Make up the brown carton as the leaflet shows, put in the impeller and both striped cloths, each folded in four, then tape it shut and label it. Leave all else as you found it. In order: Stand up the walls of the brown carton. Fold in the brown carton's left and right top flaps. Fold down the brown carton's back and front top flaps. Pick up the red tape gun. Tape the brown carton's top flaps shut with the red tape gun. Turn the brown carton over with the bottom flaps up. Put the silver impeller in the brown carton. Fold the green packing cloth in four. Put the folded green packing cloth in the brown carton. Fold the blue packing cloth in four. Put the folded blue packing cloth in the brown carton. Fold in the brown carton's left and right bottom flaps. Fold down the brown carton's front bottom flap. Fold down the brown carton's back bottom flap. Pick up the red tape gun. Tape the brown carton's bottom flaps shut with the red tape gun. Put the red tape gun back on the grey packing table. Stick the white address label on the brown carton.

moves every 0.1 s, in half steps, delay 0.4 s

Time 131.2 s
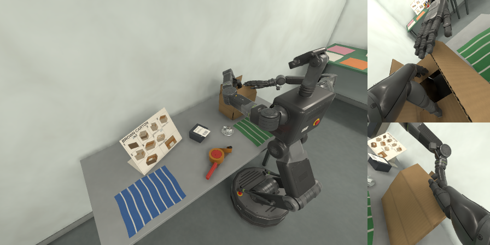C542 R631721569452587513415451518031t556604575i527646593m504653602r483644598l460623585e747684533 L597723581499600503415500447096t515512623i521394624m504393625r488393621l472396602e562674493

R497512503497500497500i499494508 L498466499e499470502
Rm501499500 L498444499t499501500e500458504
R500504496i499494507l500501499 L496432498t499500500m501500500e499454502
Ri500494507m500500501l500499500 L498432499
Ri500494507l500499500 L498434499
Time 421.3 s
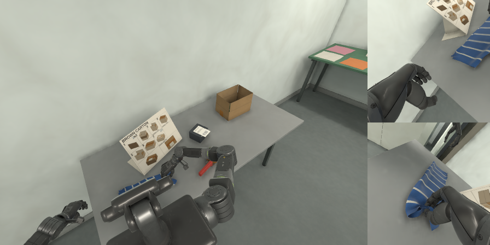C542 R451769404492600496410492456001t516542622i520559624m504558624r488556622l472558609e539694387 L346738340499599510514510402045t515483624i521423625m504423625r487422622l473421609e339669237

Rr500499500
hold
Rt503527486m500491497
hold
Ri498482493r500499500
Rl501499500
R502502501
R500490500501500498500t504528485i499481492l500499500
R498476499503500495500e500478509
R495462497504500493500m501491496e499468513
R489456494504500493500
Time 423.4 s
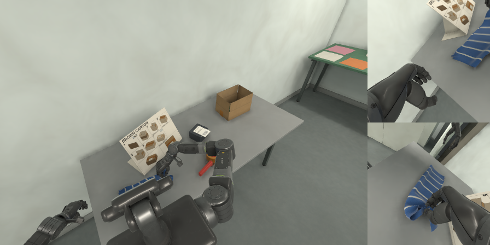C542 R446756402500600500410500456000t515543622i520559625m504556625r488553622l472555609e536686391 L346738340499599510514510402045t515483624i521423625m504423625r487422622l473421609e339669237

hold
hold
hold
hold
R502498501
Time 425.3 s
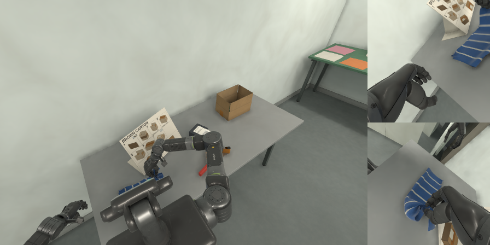C542 R433743396515599508411517457000t515543622i520559625m504556625r488552622l472555609e521676395 L345738340499599510514510402045t515483624i521423625m504423625r487422622l473421609e339669237

R457488479504500493500
R446492475506500489500e422484492
R431496467508500486500e404482484
R423504462509500484500e391490474
R424512463508500486500e395498467
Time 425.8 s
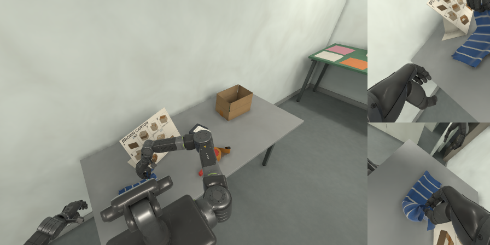C542 R424740392522597511413525457000t515543622i520559625m504556625r488552622l472555609e509674396 L345738340499599510514510402045t515483624i521423625m504423625r487422622l473421609e339669237

R429522468508500486500
R434530471508500486500
R442538473509500484500
R448544474509500484500e413542438
R455552478510500485500e425556433
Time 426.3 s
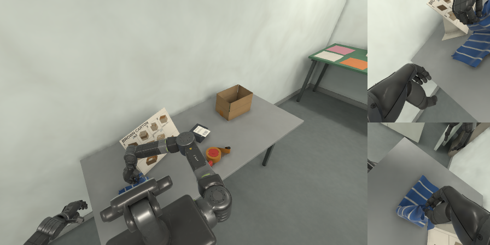C542 R407740384533593516416537459000t516543622i520559625m504556625r488552622l472555609e487671391 L345738340499599510514510402045t515483624i521423625m504423625r487422622l473421609e339669237

R466556483509500487500e433562431
R477560487508500486500e439554428
R487556491507500488500
R496536495505498491500
hold
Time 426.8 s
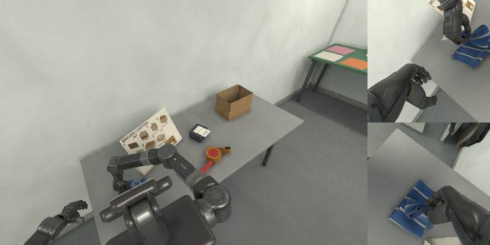C542 R393750378545587522422550462000t516543622i520559625m504556625r488552622l472555609e465679377 L345738340499599510514510402045t515483624i521423625m504423625r487422622l473421609e339669237

hold
R503498499
hold
hold
R497510494498500508500
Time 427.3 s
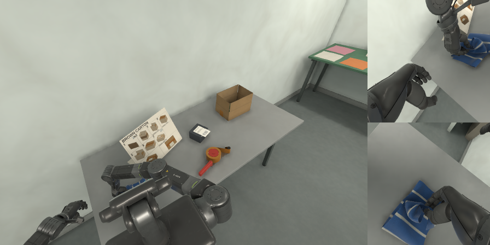C542 R390761377553581525427559464000t516543622i520559625m504556625r488552622l472555609e455687365 L345738340499599510514510402045t515483624i521423625m504423625r487422622l473421609e339669237

R492520489494500515500
R491518488490500522500t502521491i500485495m501494498r500501500l500501500
R492504489486500529500t501504498i501494498m500500499r500506500l500505500
R493498492484500533500t500492501i501500500m500504500r500508499l500507500
R495496493482502533500t499492501i501500500m500503500r500506500
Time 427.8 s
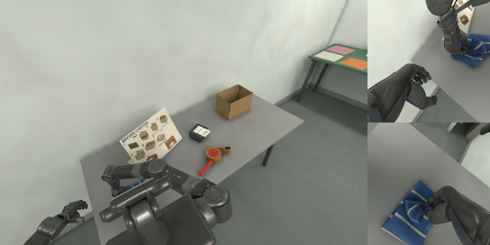C542 R389761376551582525426557464000t516543622i520559625m504556625r488552622l472555609e455687365 L345738340499599510514510402045t515483624i521423625m504423625r487422622l473421609e339669237

R491496491483500532500t499487502i501506501m500507501r500507500l500507500
R491498491484500533500t500493501i500504500m500504500r500504500l500504500
R490498490484500533500t500492500i500507500m500507500r500507500l500507500
R491500491484500533500t500499500i500502500m500502500r500502500l500502500
R489496491484500533500t500495500i500507500m500506500r500506500l500507500
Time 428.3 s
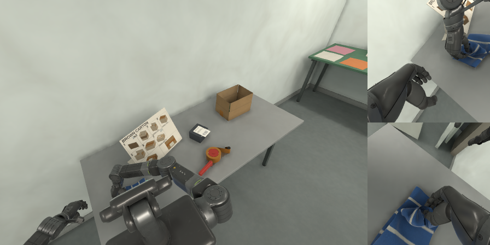C542 R386764374531594516416535459007t515537623i521558625m504559625r488559621l472561609e465692373 L346738340499599510514510402045t515483624i521423625m504423625r487422622l473421609e339669237

R489496491485500531500t500498500i500503500m500502500r500503500l500503500
R487496491486500529500t500493500i500508500m500507500r500508500l501508500
R489496491488500525500t500493500m500506500r500506500
R492496493490500518500
Rl500502500
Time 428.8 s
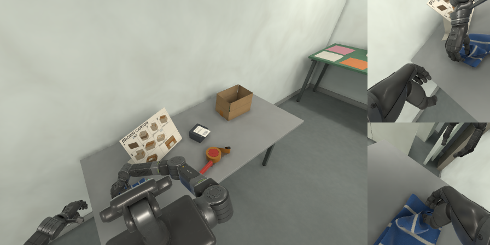C542 R382764371505600503410506456024t515527624i521566625m504566625r487566622l472568609e476700377 L345738340499599510514510402045t515483624i521423625m504423625r487422622l473421609e339669237

hold
hold
hold
R504498493501500503500e504496505
R507498488500500504500
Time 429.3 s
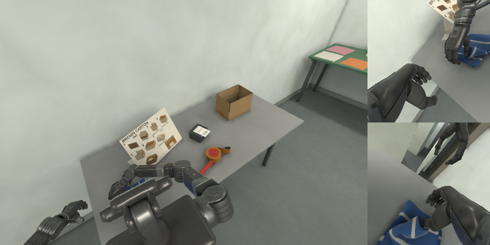C542 R378764369488599494411486456040t515519624i521574625m504574625r487574622l473576609e480706376 L345738340499599510514510402045t515483624i521423625m504423625r487422622l473421609e339669237

R509498484497500505500
R507498483497500505500
R505498482497500505500
R506496481
R507498479498500504500
R507496479497500505500
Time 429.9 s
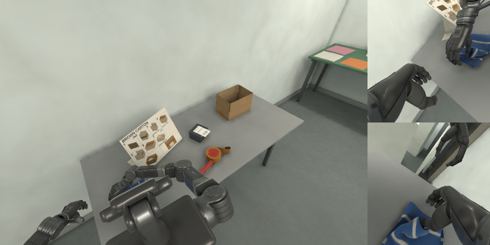C542 R379764367485599493411484456040t515519624i521574625m504574625r487575622l473577609e482706377 L345738340499599510514510402045t515483624i521423625m504423625r487422622l473421609e339669237

R505498478
R502496476
R502498476
R501496478
R501496485
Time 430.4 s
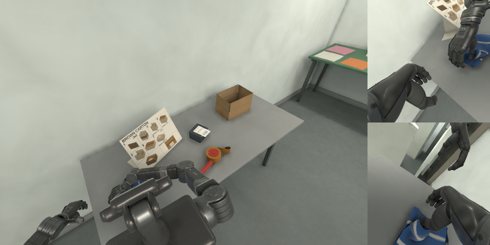C542 R380764362482598491412479457040t515519624i521574625m504574625r487575622l473577609e485708376 L345738340499599510514510402045t515483624i521423625m504423625r487422622l473421609e339669237

hold
hold
hold
R498476492
R497456485
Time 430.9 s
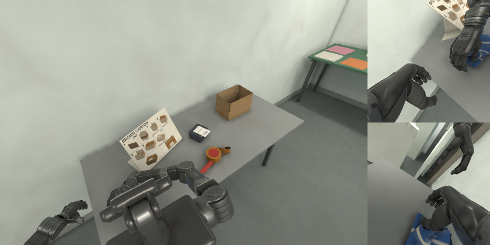C542 R380763357481598491412479457040t515519624i521574625m504574625r487575622l473577609e486709376 L345738340499599510514510402045t515483624i521423625m504423625r487422622l473421609e339669237

R506442497502500496500
R525444516504500493500
R534442530505500491500e517454535
R537446532505500491500
R543460538505500491500
R551476544502500492500
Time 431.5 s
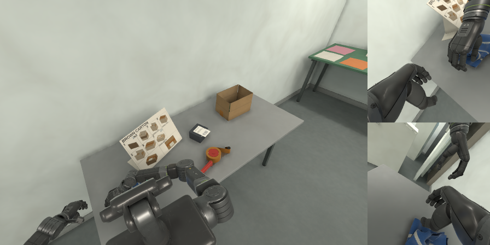C542 R379757356482598491412480457040t515519624i521574625m504574625r487575622l473577609e486706378 L345738340499599510514510402045t515483624i521423625m504423625r487422622l473421609e339669237

R555486549501500494500
R556488551501500494500
R555490549504500493500
R552490547504500493500
R535492531
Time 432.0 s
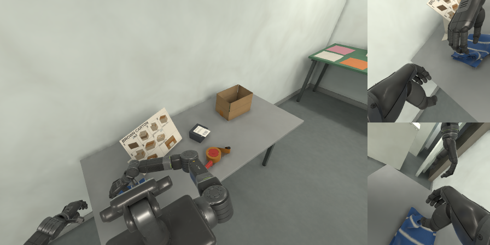C542 R389747365489599495411488456040t515519624i521574625m504574625r487575622l473577609e492698385 L345738340499599510514510402045t515483624i521423625m504423625r487422622l473421609e339669237

hold
R504498500
hold
hold
R504514500503490495500
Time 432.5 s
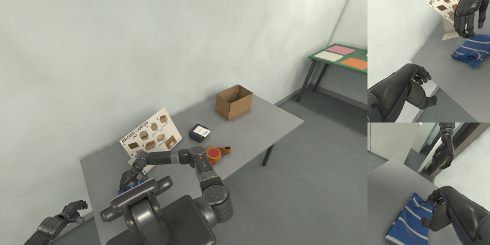C542 R401745376493600497410493457040t515519624i521574625m504574625r487575622l473577609e502695389 L346738340499599510514510402045t515483624i521423625m504423625r487422622l473421609e339669237

R505530503505482491500
R505540503507476488500
R505540503509476489500
R507538504509476489500
R504538505508478490500
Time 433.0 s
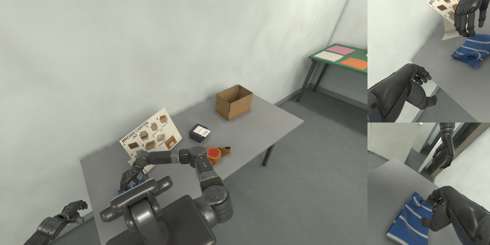C542 R401745376495600498411494455040t515519624i521574625m504574625r487575622l473577609e502695389 L345738340499599510514510402045t515483624i521423625m504423625r487422622l473421609e339669237

R502536501508486490500e468498492
R498534495508494490500
R494530490507498492500
R493530487507500492500
R490518485
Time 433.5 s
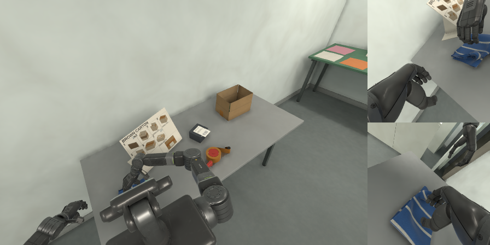C542 R402755378504600504422505438040t515519624i521574625m504574625r487575622l473577609e494697386 L345738340499599510514510402045t515483624i521423625m504423625r487422622l473421609e339669237

R486506483504500497500
R483498481504500497500
R484498480
R484498480
R484500480501500498500
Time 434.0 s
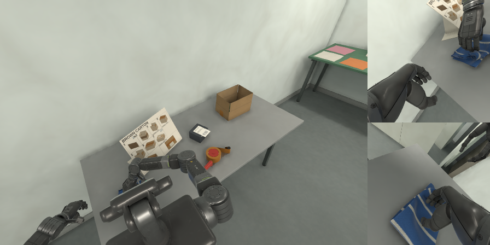C542 R401763376511599509424514436040t515519624i521574625m504574625r487575622l473577609e488698384 L345738340499599510514510402045t515483624i521423625m504423625r487422622l473421609e339669237

R484500480
R484500480
R484500480
R485500478
R484498480
